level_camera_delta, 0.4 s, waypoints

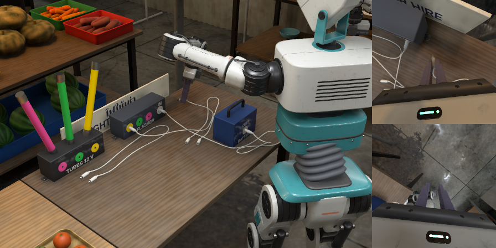R 668 836 1820, 0 100 0, 98 0 -19, 30. L -10 1004 1776, -21 98 4, 16 -1 99, 10. Base. Camera 1068, 0 54 84, 100 0 0

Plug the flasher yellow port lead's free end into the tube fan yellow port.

R500500500500500500500 L423488355499524500490 B500500500
